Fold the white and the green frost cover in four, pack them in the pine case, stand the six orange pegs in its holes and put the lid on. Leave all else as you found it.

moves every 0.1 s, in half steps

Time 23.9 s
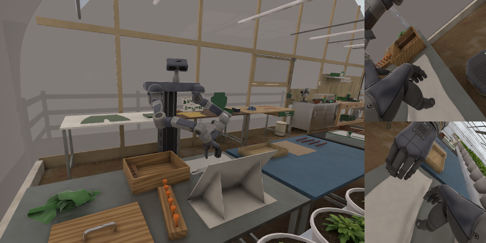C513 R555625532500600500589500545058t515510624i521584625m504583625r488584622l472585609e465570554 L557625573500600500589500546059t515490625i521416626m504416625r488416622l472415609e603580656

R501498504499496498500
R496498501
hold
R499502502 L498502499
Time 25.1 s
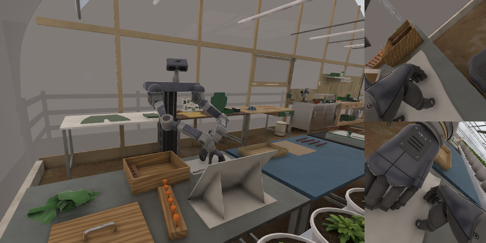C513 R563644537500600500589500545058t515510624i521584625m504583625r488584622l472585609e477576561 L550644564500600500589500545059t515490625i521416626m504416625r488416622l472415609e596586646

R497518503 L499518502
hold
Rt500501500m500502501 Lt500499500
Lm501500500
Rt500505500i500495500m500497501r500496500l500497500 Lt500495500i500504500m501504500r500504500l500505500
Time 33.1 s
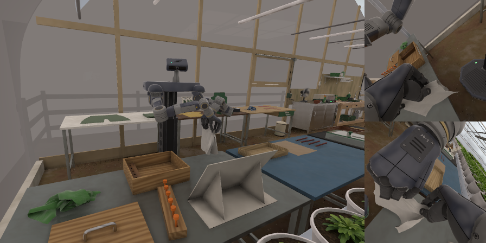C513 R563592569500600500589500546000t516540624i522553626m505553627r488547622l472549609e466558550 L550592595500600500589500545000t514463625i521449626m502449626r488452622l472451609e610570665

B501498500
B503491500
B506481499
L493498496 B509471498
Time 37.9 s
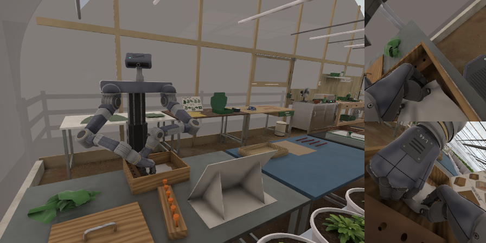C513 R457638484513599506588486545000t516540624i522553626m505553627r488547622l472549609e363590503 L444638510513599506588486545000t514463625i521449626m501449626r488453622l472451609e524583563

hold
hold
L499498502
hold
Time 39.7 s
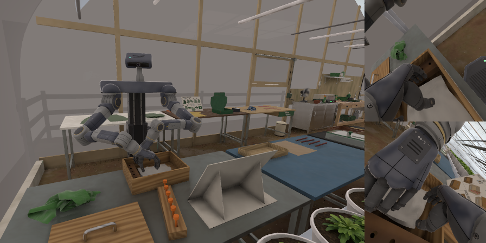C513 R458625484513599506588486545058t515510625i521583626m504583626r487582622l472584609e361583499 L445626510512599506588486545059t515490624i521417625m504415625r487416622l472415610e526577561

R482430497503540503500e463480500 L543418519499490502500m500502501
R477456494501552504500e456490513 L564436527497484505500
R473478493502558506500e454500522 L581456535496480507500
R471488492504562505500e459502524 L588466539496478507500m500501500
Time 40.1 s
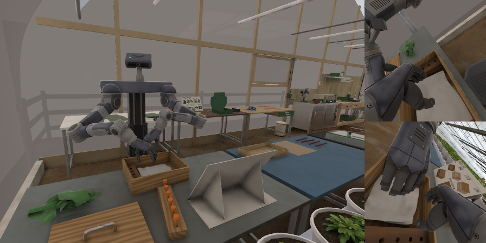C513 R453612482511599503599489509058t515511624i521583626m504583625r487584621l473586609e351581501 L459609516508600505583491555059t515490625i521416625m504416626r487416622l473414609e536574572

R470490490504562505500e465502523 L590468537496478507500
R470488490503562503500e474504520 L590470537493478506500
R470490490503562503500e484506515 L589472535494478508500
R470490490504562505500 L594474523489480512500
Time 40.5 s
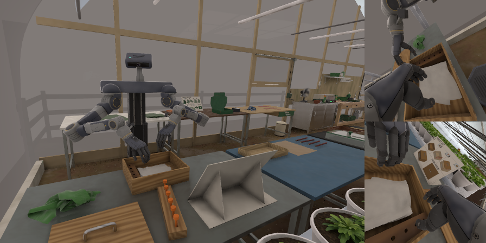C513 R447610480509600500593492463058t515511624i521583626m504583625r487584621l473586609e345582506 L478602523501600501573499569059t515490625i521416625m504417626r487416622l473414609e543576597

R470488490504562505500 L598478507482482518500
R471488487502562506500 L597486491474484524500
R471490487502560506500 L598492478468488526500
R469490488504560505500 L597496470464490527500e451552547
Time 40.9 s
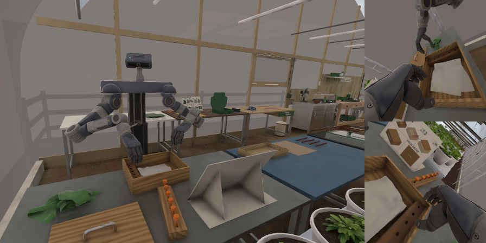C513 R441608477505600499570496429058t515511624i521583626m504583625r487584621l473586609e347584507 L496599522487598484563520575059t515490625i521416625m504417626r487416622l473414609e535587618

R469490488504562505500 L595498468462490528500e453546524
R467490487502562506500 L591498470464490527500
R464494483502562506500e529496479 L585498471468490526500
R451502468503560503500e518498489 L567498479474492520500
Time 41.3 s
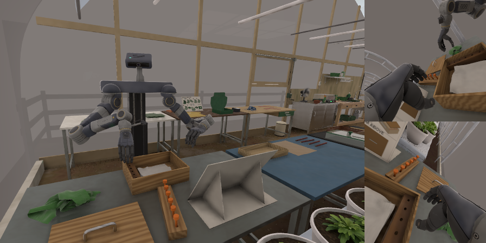C513 R433606474501600500525499403058t515511624i521583626m504583625r487584621l473586609e353585504 L519598513468583455548556568059t515490625i521416625m504417626r487416622l473414609e526596620

R438508449503560503500e504502499 L544498485481496512500
R428514438501558502500e495504506 L521498492489498505500
R422518433500556500500e492504509
R422518431500554500500e493502506
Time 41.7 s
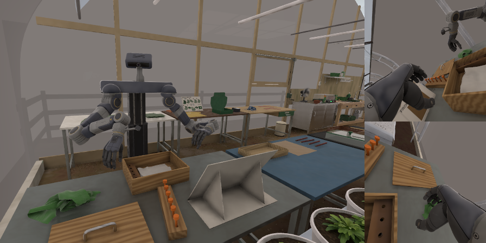C513 R420608462500600501486501401058t515511624i521583626m504583625r487584621l473586609e352586505 L525597510464576446543565563059t515490625i521416625m504417626r487416622l473414609e525598618

R422518431499554502500e498498501
R423518428499554502500e503496495
R423518428500554500500e505492490 L499500502
R424518430500554500500e511490487
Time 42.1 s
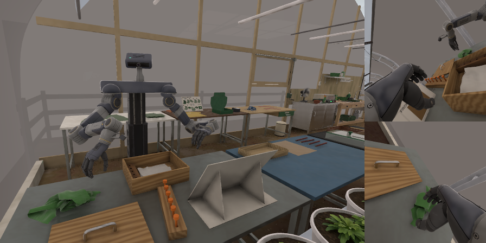C513 R401613444500600501442501418058t515511624i521583626m504583625r487584621l473586609e352585504 L525597510464577446543564563059t515490625i521416625m504417626r487416622l473414609e524598618

R424518432499554502500e515486481
R424518430499556502500e520480476
R424518430498554501500
R424516432498552501500
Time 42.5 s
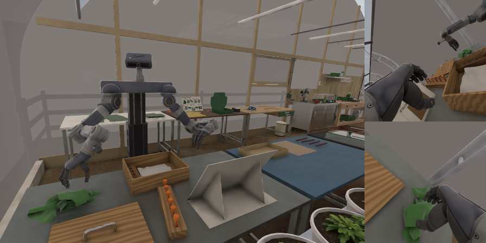C513 R384617428500600501414501449058t515511624i521583626m504583625r487584621l473586609e356581499 L525597510464577447543564564059t515490625i521416625m504417626r487416622l473414609e524598618

R430516437498550501500
R444512450498540501500
R461508465499528502500
R480504483499514502500
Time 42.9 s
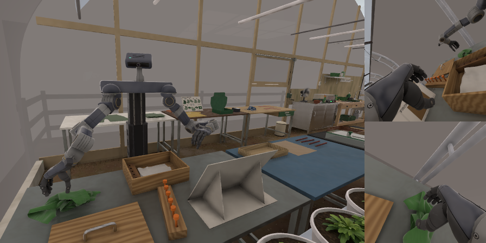C513 R373620417500600501403500476058t515511624i521583626m504583625r487584621l473586609e363575493 L525598510464577447543564564059t515490625i521416625m504417626r487416622l473414609e524598618

hold
R499498502
R499498502500500500500
hold
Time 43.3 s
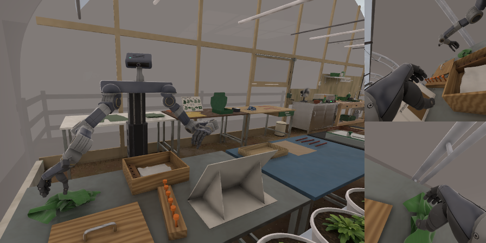C513 R371620416499600500402499479058t515511624i521583626m504583625r487584621l473586609e364574493 L525597511464577447543564563059t515490625i521416625m504417626r487416622l473414609e524598618

hold
R490514495499494498500
R480532487499488498500
R467548480500484500500
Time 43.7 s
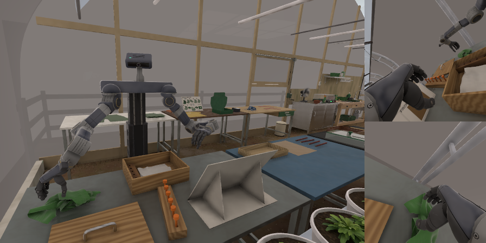C513 R369624414500600501403500475058t515511624i521583626m504583625r487584621l473586609e363575493 L525598510464577447543564564059t515490625i521416625m504417626r487416622l473414609e524598618

R464556475498482501500
R466558483498488499500e497506505
R471554494e500504500
R474546503498506501500e509506502
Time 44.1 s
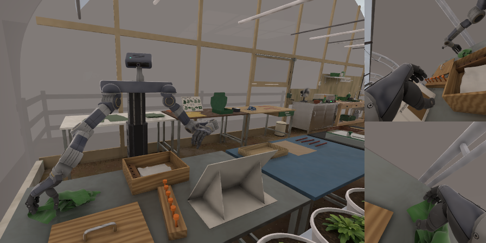C513 R363635410501600500406501467058t515511624i521583626m504583625r487584621l473586609e363577495 L525597510464577447543564564059t515490625i521416625m504417626r487416622l473414609e524598618

R478540510498512501500
R484528517500514500500
R490516522500516500500
R492514517500512500500
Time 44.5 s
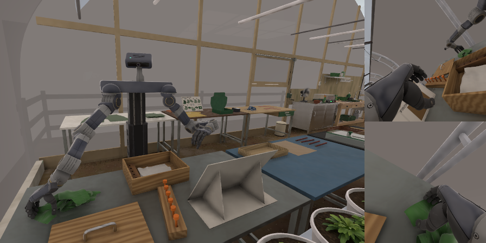C513 R358643413500600500403500477058t515511624i521583626m504583625r487584621l473586609e364579495 L525597510464577447543564564059t515490625i521416625m504417626r487416622l473414609e524598618

R495516510500506500500
hold
R500510506
Rm500501500
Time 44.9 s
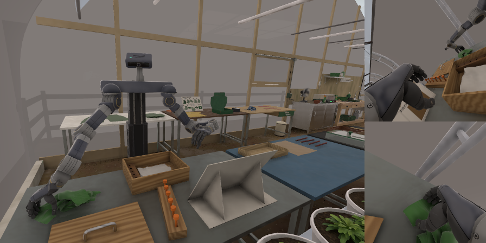C513 R358644414500600499402500479058t515511624i521584626m504583625r487584621l473586609e365579495 L525598511464577447543564563059t515490625i521416625m504417626r487416622l473414609e524598618

hold
Rt499505500i500496500m500496500r500496500l500495500
R499508504i500495500r500495500
R499506504t500505500m500495500r500495500l500495500
Rt500505500i500495500m500495500r500495500l500495500
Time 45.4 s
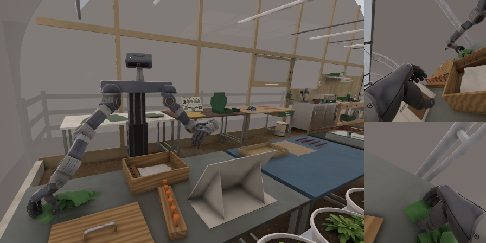C513 R358644414500600499402500479052t515513624i521581625m504580625r487580621l473581609e365579495 L525598511464577447543564563059t515490625i521416625m504417626r487416622l473414609e524598618

Ri500495500r500495500l500495500
Rt500504500i500495500m500496500r500495500l500495500
Rt500504500i500495500m500496500r500495500l500495500
Rt500505500i500495500m500496500r500495500l500495500
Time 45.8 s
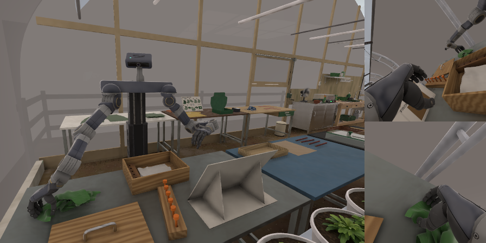C513 R358644414500600499402500479044t515516624i521576625m504575625r487574621l472575609e364579495 L525597511464577447543564563059t515490625i521416625m504417626r487416622l473414609e524598618

Ri500495500m500496500r500496500l500495500
Rt500505500i500495500m500496500r500496500l500495500
Rt500505500i500495500m500496500r500496500l500495500
Rt500505500i500495500m500496500r500496500l500495500
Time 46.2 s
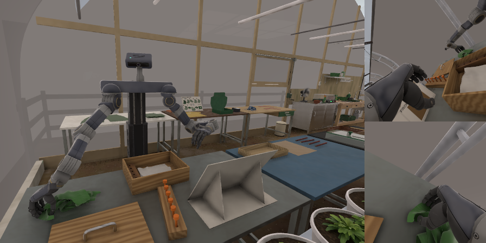C513 R358644414500600499402500479035t515520624i521570625m504569625r487569621l472568609e364579495 L525597511464577447543564563059t515490625i521416625m504417626r487416622l473414609e524598618

Rt500505500i500495500m500496500r500496500l500495500
Rt500505500i500495500m500496500r500496500l500495500
Rt500505500i500495500m500496500r500496500l500495500
Rt501505500i500495500m500496500r500496500l500495500
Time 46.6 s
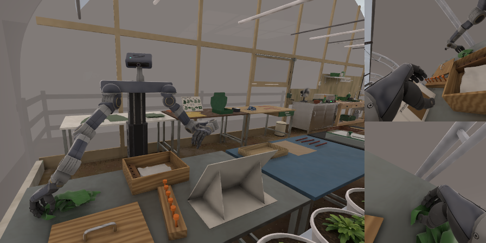C513 R358644414501600499402501479025t514524624i521563625m504564625r487564621l472562609e364579495 L525597511464577447543564563059t515490625i521416625m504417626r487416622l473414609e524598618

Rt501505500i500495500m500496500r500495500l500495500
Rt501505500i500495500m500496500r500495500l500495500
Rt500506500i500495500m500496500r500495500l501495500
Rt500506500i500495500m500496500r500495500l501495500
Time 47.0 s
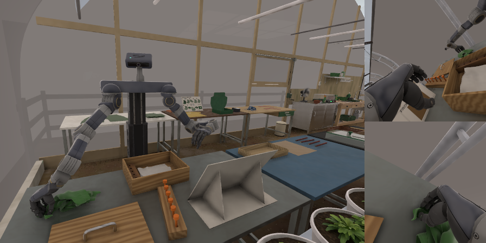C513 R358644414501600499402501479013t515530624i521556626m504559625r487557621l472555609e364579495 L525597511464577447543564563059t515490625i521416625m504417626r487416622l473414609e524598618

Rt500506500i500494500m500496500r500495500l500495500
Rt500506500i500494500m500495500r500495500l500495500
Rt500506500i500494499m500495500r500495500
Rt500506500i500495498m500495500r500494500
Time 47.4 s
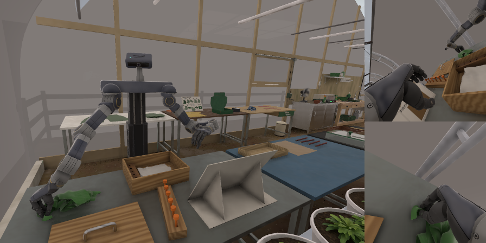C513 R358644414501600499402500479002t515535625i521551626m504553625r487551622l472549609e364579495 L525597511464577447543564563059t515490625i521416625m504417626r487416622l473414609e524598618

R497504503t500502500m500495500
R497486503m500495500
R497462505t501511497i499496499m500498499
R499442502t502524491i499490496m501496497
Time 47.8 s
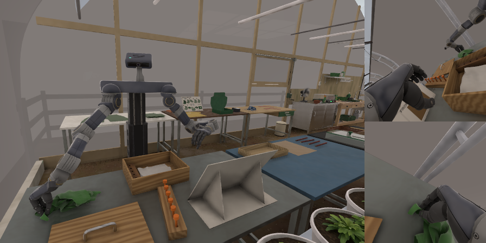C513 R358640414501600500402501480000t515535626i521550625m504549626r487547622l472549609e363579496 L525598510464577447543564564059t515490625i521416625m504417626r487416622l473414609e524598618

R499434502t504535484i498483492m501493495
R501432502t505537482i498481491
R501434502m500491495
R499442502
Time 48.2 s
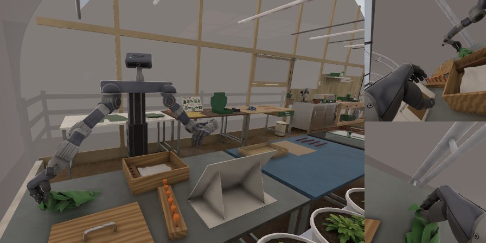C513 R357628414500600500402500479000t514537625i520550625m504551626r487548622l472549609e359576495 L525597511464577447543564563059t515490625i521416625m504417626r487416622l473414609e524598618

R499454502e491480492
R499472502e494484493
hold
hold
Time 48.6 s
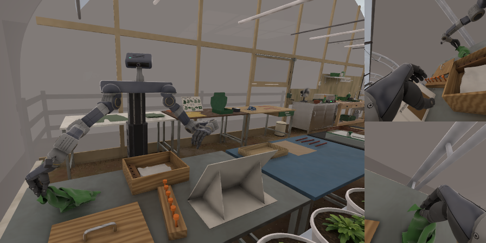C513 R357620414500600500402500479000t514537625i520550626m503551625r487548622l472549609e357573494 L525597510464577447543564564059t515490625i521416625m504417626r487416622l473414609e524598618

hold
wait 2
R501476502499490502500
R503450503495478506500
R504424505494466508500
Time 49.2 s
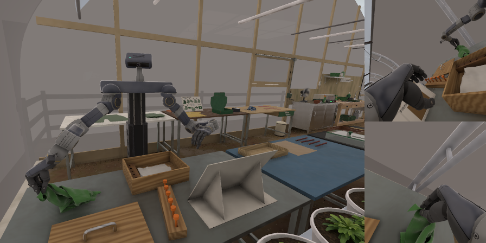C513 R358615414498600498404498472000t514537625i520550626m503551625r487548622l472549609e354573495 L525597510464577447543564564059t515490625i521416625m504417626r487416622l473414609e524598618

R504408507493458510500
R507398509491454511500e450476514
R509398508493454510500
R511398509490454509500
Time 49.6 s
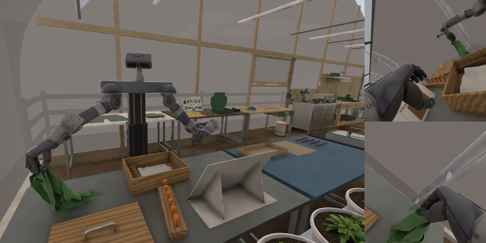C513 R359593415492599491420488442000t514537625i520550626m503551625r487547622l472549609e344569499 L525597511464577447543564563059t515490625i521416625m504417626r487416622l473414609e524598618

R513396511490456509500
R514396513488458510500e466466512
R517398514486460508500e468464511
R519400515486462508500e474466510
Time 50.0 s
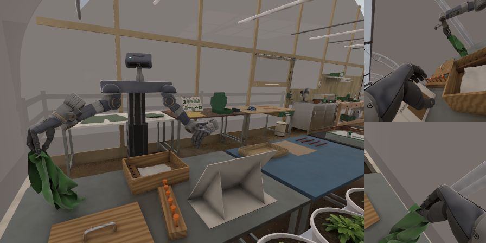C513 R362571417489597479443476421000t514537625i520551626m503551625r487547622l472549609e336562502 L525597510464577447543564563059t515490625i521416625m504417626r487416622l473414609e524598618

R521400517485464506500e481468506
R524400518485466504500e483466505
R526402519485468504500e485468504
R527402521483470505500e488470503
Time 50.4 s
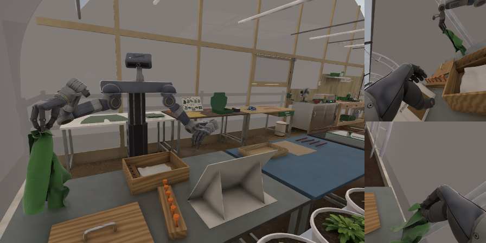C513 R368549420492593465467465412000t515538625i520551626m503551625r487547622l472549609e331555504 L525598510464577447543564564059t515490625i521416625m504417626r487416622l473414609e524598618

R527402521482470503500e490472503
R528404523482472503500e496470499
R529406523482472503500e498468499
R534406524482472503500e501470496
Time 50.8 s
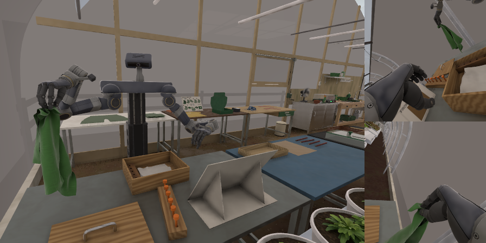C513 R375528424498588452488452413000t515538625i520551626m503551625r487547622l472549609e330548504 L525597510464577447543564563059t515490625i521416625m504417626r487416622l473414609e524598618

R537408527482470503500e503470495
R544414531482470501500e505472494
R551418533484470501500
R559426537485470500500
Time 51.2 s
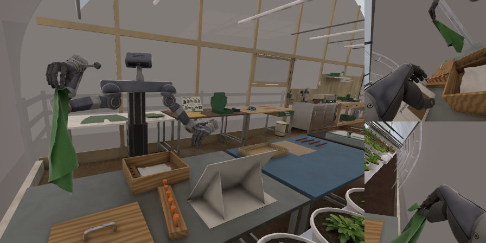C513 R385508429509581442508441420000t515538625i520551626m503551625r487547622l472549609e331542503 L525597510464577447543564563059t515490625i521416625m504417626r487416622l473414609e524597618

R564434540485472500500
R570442542487472498500e522476483
R575450545489474497500e526474482
R580460548491476498500e526476482
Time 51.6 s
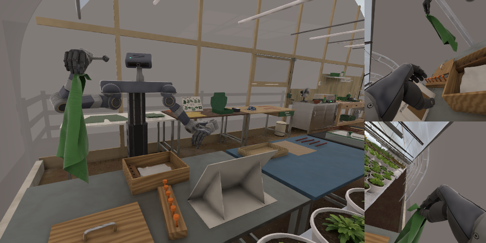C513 R399496437521575438522434428000t515538625i520551626m503551625r487547622l472549609e335536499 L525598510464577447543564564059t515490625i521416625m504417626r487416622l473414609e524598618

R583466549493476498500
R583472549495476497500e549494467
R585476548495476497500e564500461
R587478548494478495500e560494468
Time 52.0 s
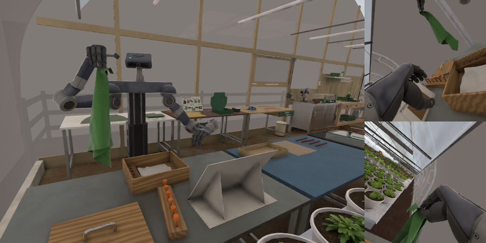C513 R420489448535572439534430437000t515538625i520551626m503551625r487547622l472549609e346533493 L525597511464577447543564564059t515490625i521416625m504417626r487416622l473414609e524598618

R585478548494478495500e570500467
R585478548495478497500e569494472
R585478548495478497500e561486480
R585478548495478497500e554482486
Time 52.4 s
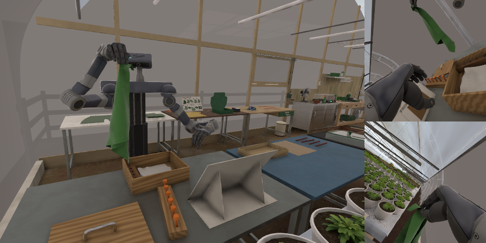C513 R440484459546568443542427446000t515538625i520551626m503551625r487547622l472549609e360531487 L525597510464577447543564564059t515490625i521416625m504417626r487416622l473414609e524598618

R583478549495476497500e553484489
R582478547495478497500e554484491
R577480544494480495500e552486493
R560484535497484497500e541488497
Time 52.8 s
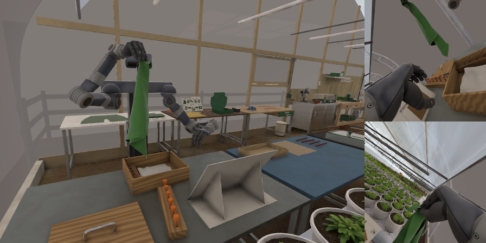C513 R459479469556565449549424457000t515538625i520551626m503551625r487547622l472549609e371527485 L525597511464577447543564563059t515490625i521416625m504417626r487416622l473414609e524598618

R541488526498488499500
R519492515
R502496506499498498500
hold
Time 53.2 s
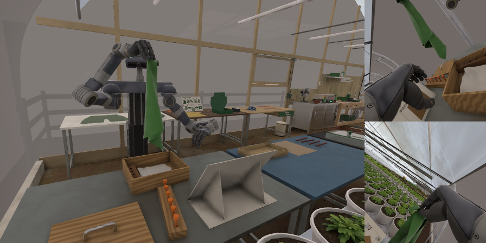C513 R465478472560564452550423460000t515538625i520551626m503551625r487547622l472549609e375525485 L525598511464577447543564563059t515490625i521416625m504417626r487416622l473414609e524598618

hold
hold
hold
R496500501
